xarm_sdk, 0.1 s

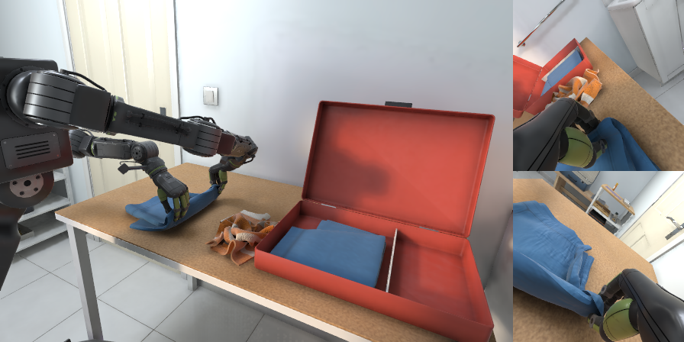R 582 -210 48, -1 7 -100, 6 100 7, 0, tips 16 36 124, 22 51 125, 4 50 125, -13 47 121, -28 49 109. L 329 -222 51, 0 -7 -100, -1 100 -7, 2, tips 15 -42 123, 21 -59 126, 4 -59 125, -13 -55 122, -27 -55 110. Base. Camera -293 -843 501, 84 44 -33, 48 -88 4
right.set_servo_cartesian([582.3, -209.5, 48.1, 175.8, -0.7, 176.4])
right.set_gripper_position(0)
right.move_thumb(16.4, 35.9, 123.6)
right.move_index(21.6, 50.5, 125.1)
right.move_middle(3.9, 49.8, 125.3)
right.move_ring(-12.9, 47.3, 121.5)
right.move_little(-27.7, 49.2, 109.4)
left.set_servo_cartesian([329.0, -221.8, 50.9, -175.9, 0.0, -179.6])
left.set_gripper_position(20)
left.move_thumb(14.9, -41.8, 122.7)
left.move_index(20.7, -59.2, 125.6)
left.move_middle(3.7, -58.9, 125.5)
left.move_ring(-12.6, -54.8, 122.2)
left.move_little(-27.1, -55.0, 109.6)
base.move(0.0, 0.0, 0.0)

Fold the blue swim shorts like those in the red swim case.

right.set_servo_cartesian([584.9, -209.5, 49.1, 175.9, -0.5, 176.5])
right.move_thumb(15.2, 40.3, 122.3)
right.move_index(21.1, 47.4, 123.9)
right.move_middle(4.1, 48.0, 124.9)
right.move_ring(-12.8, 47.5, 121.6)
right.move_little(-27.8, 49.1, 109.4)
left.set_servo_cartesian([327.4, -222.2, 51.1, -175.9, 0.0, -179.6])
left.set_gripper_position(0)
left.move_thumb(18.2, -65.1, 111.4)
left.move_index(19.9, -41.8, 118.6)
left.move_middle(4.0, -51.1, 122.0)
left.move_ring(-11.9, -49.6, 119.9)
left.move_little(-27.0, -54.8, 109.5)
base.move(0.0, -0.1, 0.0)
